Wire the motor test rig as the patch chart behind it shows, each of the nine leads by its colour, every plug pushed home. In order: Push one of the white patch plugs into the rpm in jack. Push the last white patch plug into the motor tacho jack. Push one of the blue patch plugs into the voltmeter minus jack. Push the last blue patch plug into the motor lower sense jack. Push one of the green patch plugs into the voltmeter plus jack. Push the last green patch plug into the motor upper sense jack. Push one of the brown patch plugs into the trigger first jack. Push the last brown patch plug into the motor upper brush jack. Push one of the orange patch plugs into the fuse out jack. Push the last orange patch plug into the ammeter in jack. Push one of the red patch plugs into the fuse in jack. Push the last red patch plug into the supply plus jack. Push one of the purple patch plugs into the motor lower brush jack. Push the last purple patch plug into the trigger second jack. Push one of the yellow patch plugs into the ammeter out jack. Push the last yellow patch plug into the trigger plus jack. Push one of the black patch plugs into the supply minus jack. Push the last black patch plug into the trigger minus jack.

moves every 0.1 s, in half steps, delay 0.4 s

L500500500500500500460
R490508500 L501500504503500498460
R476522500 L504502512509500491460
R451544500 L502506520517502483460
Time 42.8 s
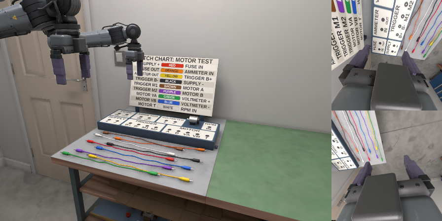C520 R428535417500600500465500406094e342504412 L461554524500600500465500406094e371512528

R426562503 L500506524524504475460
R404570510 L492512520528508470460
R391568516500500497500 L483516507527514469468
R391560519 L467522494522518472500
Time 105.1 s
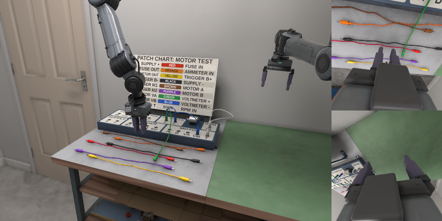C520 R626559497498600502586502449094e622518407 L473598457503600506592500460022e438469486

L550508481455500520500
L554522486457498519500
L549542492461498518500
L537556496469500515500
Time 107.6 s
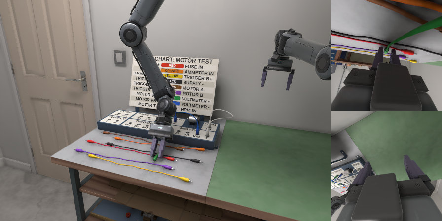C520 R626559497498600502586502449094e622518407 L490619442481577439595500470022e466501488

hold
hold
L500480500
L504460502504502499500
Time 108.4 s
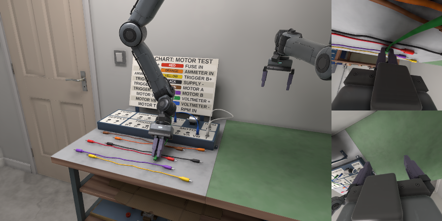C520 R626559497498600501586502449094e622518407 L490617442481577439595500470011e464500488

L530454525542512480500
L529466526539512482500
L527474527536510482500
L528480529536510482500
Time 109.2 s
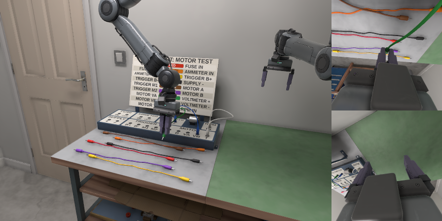C520 R626559497498600502586502449094e622518407 L499595450494599486589499455011e446478492

L546502553548510471500
L551510557548506471500
L553518560546504472500
L553528560540502474500
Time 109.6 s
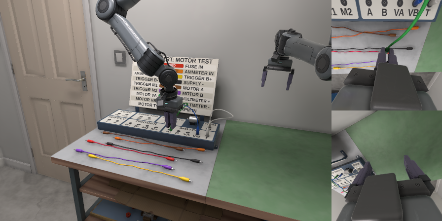C520 R626559497498600501586502449094e622518407 L506591458511598515586499448011e445481484

L549534558533500477500
L538532547520500486500
L525528531
L511516519
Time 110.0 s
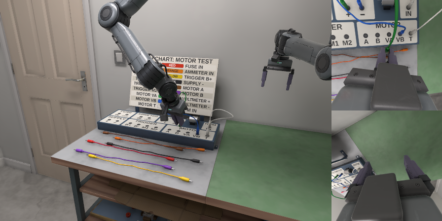C520 R626559497498600501586502449094e622518407 L516593471532583546583500444011e450489475

hold
hold
hold
hold
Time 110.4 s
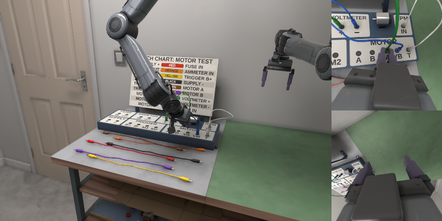C520 R626559497498600501586502449094e622518407 L525600481540570559583500444011e458497471

L499506498503500498500
L499512498506500498500
L502512499
L501510502
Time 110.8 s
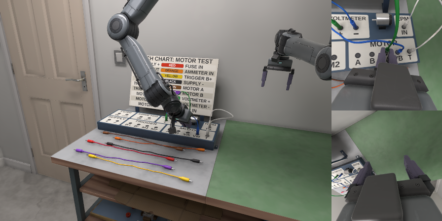C520 R626559497498600502586502449094e622518407 L525601482540571558583500444011e458497471

L500510500
L499510498
hold
L500504500
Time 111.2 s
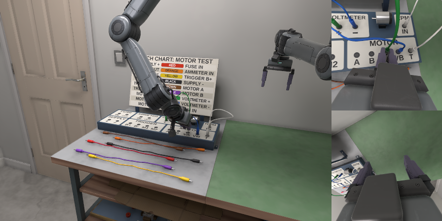C520 R626559497498600501586502449094e622518407 L525603482541569560583501444011e460499469

hold
hold
L500510497497500502500e504504509
L500516497
L499520496497502502500
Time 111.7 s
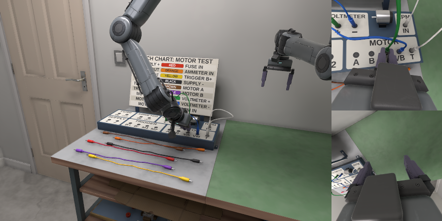C520 R626559497498600502586502449094e622518407 L525604482541568561583501444011e461500469

L499524496495502503500
L501524494
L500520493
hold
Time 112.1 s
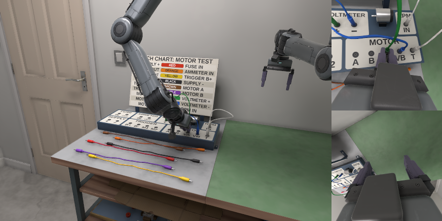C520 R626559497498600502586502449094e622518407 L525605482540569560583501444011e462500469

hold
L500510497495500503500
L500500500498500501500
L500498500
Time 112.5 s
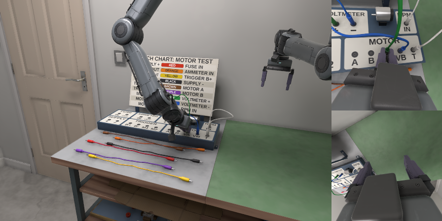C520 R626559497498600502586502449094e622518407 L525606482541568561583501444011e463501468

hold
hold
hold
L500498500500500500511
hold
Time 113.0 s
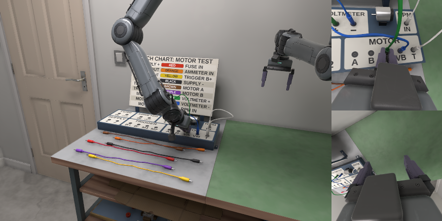C520 R626559497498600502586502449094e622518407 L525606482541568560583501444011e462501469

hold
hold
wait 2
L494496492
L485490479
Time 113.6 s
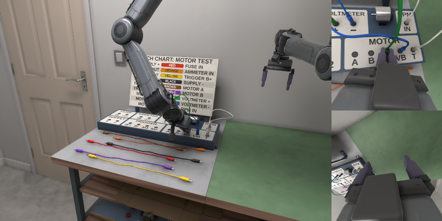C520 R626559497498600502586502449094e622518407 L525606482541569560583501444016e462501469

L471482459495506503500
L454474442485516510500
L437470437478524518500
L433470440475528523500e447440560
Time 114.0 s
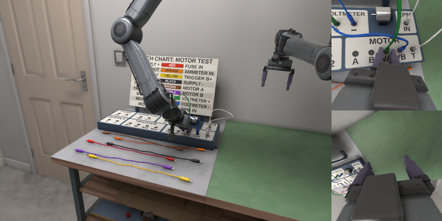C520 R626559497498600502586502449094e622518407 L524605481541569560583501444022e462500469

L431474448473532527500
L429478462472532530500
L426482472473532531500
L424484483476534532500
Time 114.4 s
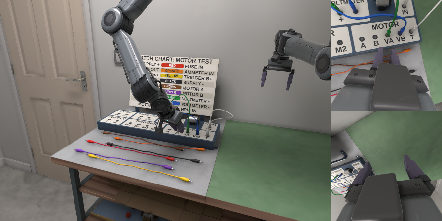C520 R626559497498600502586502449094e622518407 L513600468540579546574501433022e453492472

L423486496480534534500
L423490506481532536500
L422494514484532536500
L419496524487532536500
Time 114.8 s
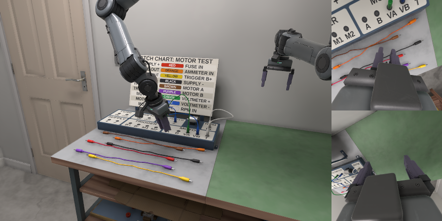C520 R626559497498600502586502449094e622518407 L497595460528594519555500417022e444479487

L419496531488532538500
L417498539491532539500
L416502548493532539500
L414506552495532541500
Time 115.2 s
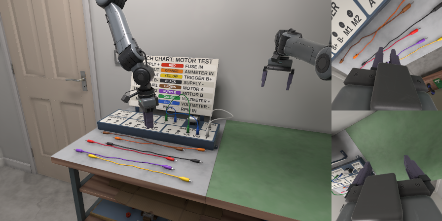C520 R626559497498600502586502449094e622518407 L480593461504600502532501405022e442467499

L414510559499532540500
L416514565502532540500
L418520568503532539500
L422526573505532538500e520540500
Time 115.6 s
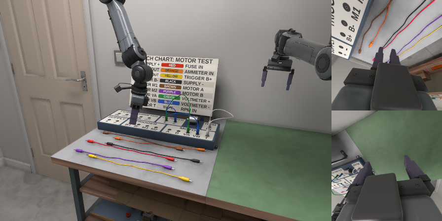C520 R626559497498600502586502449094e622518407 L461592470474597498508500400022e442462505

L428532568507528537500
L443540561509524530500
L460542541507518520500
L477538523
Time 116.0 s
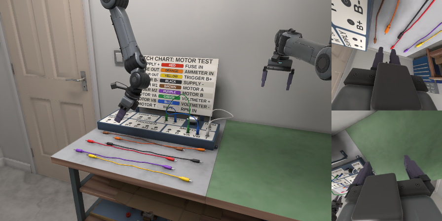C520 R626559497498600502586502449094e622518407 L442596485447584509483500402022e444466506

L493526510
L500512503500500500500
L500504500
hold
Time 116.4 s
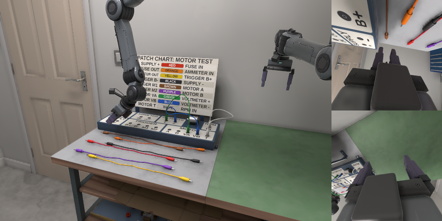C520 R626559497498600501586502449094e622518407 L430604496435572523467500406022e450477504

hold
L488508504
L475520510
L470538514
L475550513
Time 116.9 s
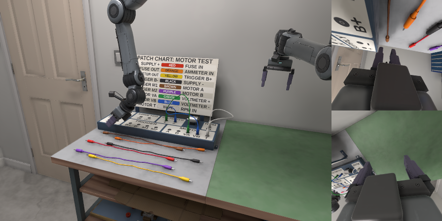C520 R626559497498600502586502449094e622518407 L430606497434572523467500406022e451480503

L487542507
L496528501
L500516500
L500510500
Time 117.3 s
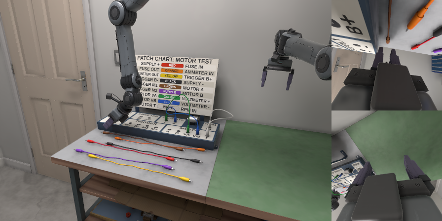C520 R626559497498600502586502449094e622518407 L425611500434572523467500406022e453483502

hold
hold
L500500500500500500478
hold
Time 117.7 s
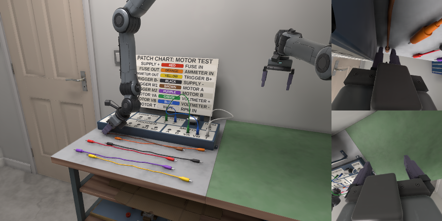C520 R626559497498600501586502449094e622518407 L423618500434572523467500406022e457489499

hold
hold
hold
hold
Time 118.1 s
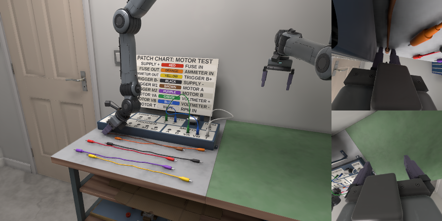C520 R626559497498600502586502449094e622518407 L423619500434572523467500406022e458490499

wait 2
L502482499
L503462498500496497500
L505448497495486486500
L514442492491476474500
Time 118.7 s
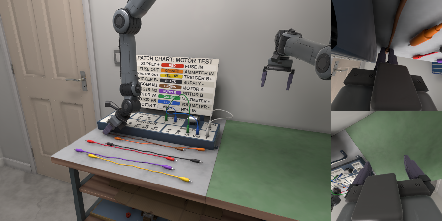C520 R626559497498600502586502449094e622518407 L423619500434572523467500406011e458490499

L523442494494468467500
L531450488493466463500
L536458484495466462500
L537464486498464460500
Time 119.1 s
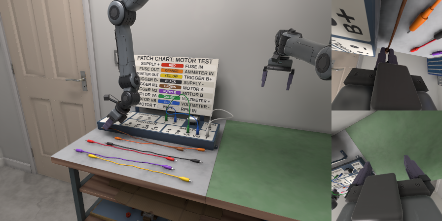C520 R626559497498600502586502449094e622518407 L425610499439577517474500403011e452481502

L540470487501464460500
L541474488504464460500
L542478487507464461500
L542482487508464463500
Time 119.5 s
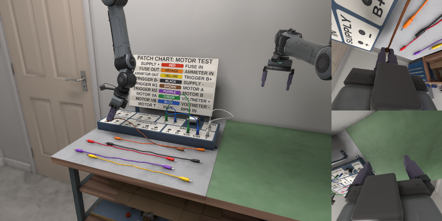C520 R626559497498600502586502449094e622518407 L432599497460592501499501400011e444462508

L545486487512466462500
L545490490515466462500
L545492490516464464500
L547494494518464467500
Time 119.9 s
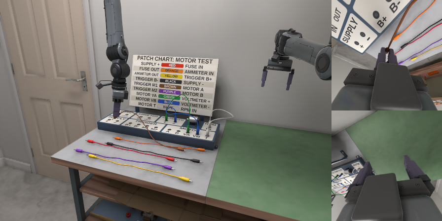C520 R626559497498600502586502449094e622518407 L441594494488599497527500404011e441451510

L548498495521466468500
L549502497524466468500
L549506500526466471500
L550510504527464473500e503570446
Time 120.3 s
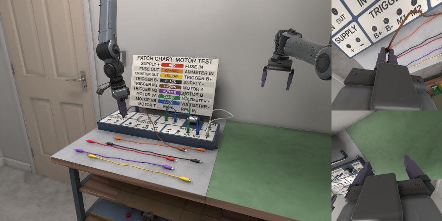C520 R626559497498600502586502449094e622518407 L451591492515598509552500414011e440450508

L551514510530464474500
L552518517531466478500
L544524520527470483500
L540530525522476487500
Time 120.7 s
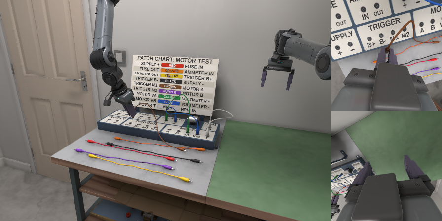C520 R626559497498600501586502449094e622518407 L462592492532589533572500431011e439460500

L531530527514486492500
L520524525
L507512517
hold
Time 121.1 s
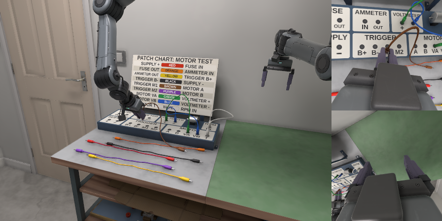C520 R626559497498600501586502449094e622518407 L472597496534574558587499450011e442476486

hold
hold
hold
hold
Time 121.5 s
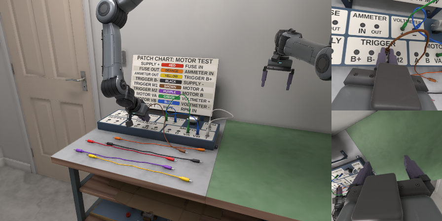C520 R626559497498600502586502449094e622518407 L476601500533571563589500454011e446483481

hold
L500508500
L501512502
L503512500502500499500
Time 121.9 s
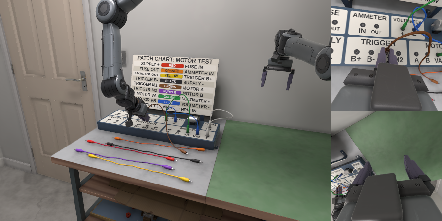C520 R626559497498600502586502449094e622518407 L476601500533571563589500454011e446483481

L500510500
L500510500
L500510500
L502508499497500500500
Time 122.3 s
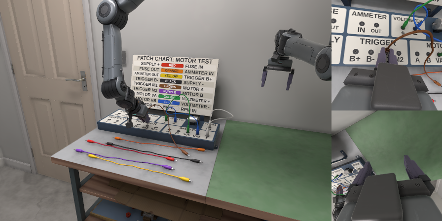C520 R626559497498600501586502449094e622518407 L476602500533571563589500454011e447484481

hold
hold
L500504497
hold
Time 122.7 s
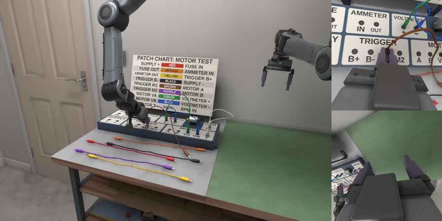C520 R626559497498600502586502449094e622518407 L476604500533570563589500454011e448486479

L500508497
L502516496497500502500
L503522493
L503524493494500502500
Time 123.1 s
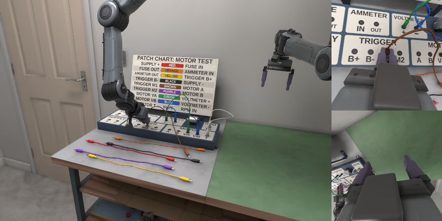C520 R626559497498600502586502449094e622518407 L476604500534570563589499454011e448486479

L504528492492500503500
L503524490492500503500
L505524489
hold
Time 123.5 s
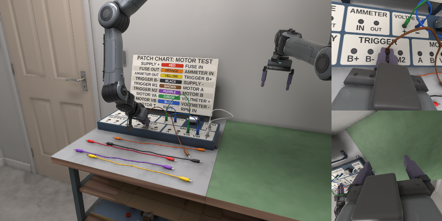C520 R626559497498600502586502449094e622518407 L476606500533570563589499454011e449487478

hold
L502510496494500502500
L500500500498500501500
L500498500
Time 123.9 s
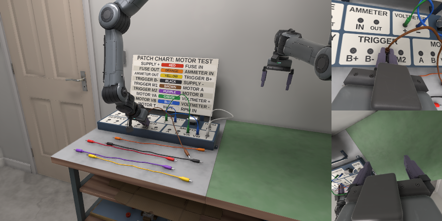C520 R626559497498600502586502449094e622518407 L476607500533570564589499454011e450488477

hold
hold
hold
L500498500502500499511
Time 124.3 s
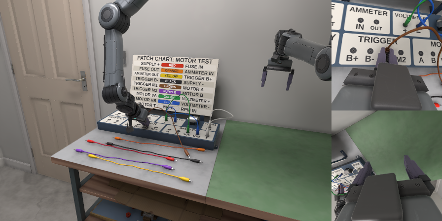C520 R626559497498600502586502449094e622518407 L476607500533570563589500454011e449488477

hold
L500498500500500500500
hold
L498498497
L491494484
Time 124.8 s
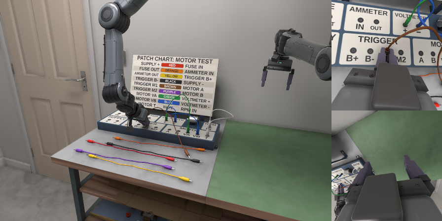C520 R626559497498600502586502449094e622518407 L476607500533570563589500454011e449488478

L484486467
L473478441500492500500e494494475
L466470418500482500500e495494459
L469466402496474501500e489488444
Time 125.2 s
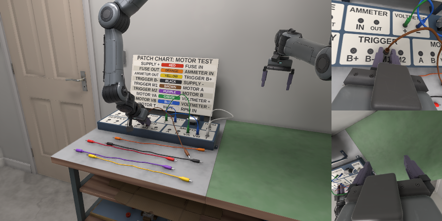C520 R626559497498600502586502449094e622518407 L476606500533570563589500454022e449487478

L478468397491470501500e485480437
L493474411480468507500
L512482427467470509500
L527488444459472507500
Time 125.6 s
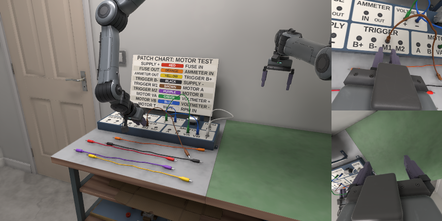C520 R626559497498600502586502449094e622518407 L470601488529570565592500460022e447486472

L537492452455474505500
L545494460455476503500
L553498467454476501500
L562502473453476499500
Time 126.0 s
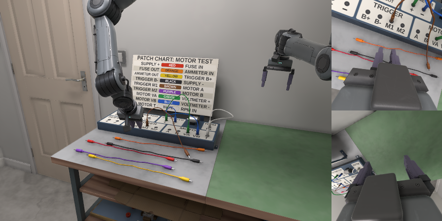C520 R626559497498600501586502449094e622518407 L469596468511581558598499483022e443480466

L566506480453476497500
L571508486454478494500
L572512490455478493500
L575516495456478490500
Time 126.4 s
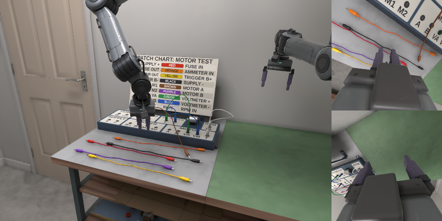C520 R626559497498600502586502449094e622518407 L478594458500596527600499503022e440474476

L579520497455478488500
L580526502452478488500
L580532505454480487500e546560513
L571536506458482486500
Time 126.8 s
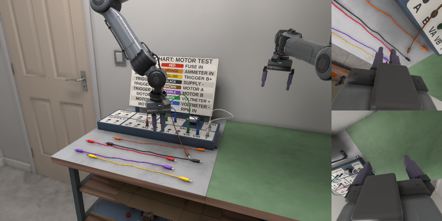C520 R626559497499600502586502449094e622518407 L494596455502600494598499520022e441473486

L556540507464484487500
L535538504473490490500
L520532503487496495500
L508518501496500498500
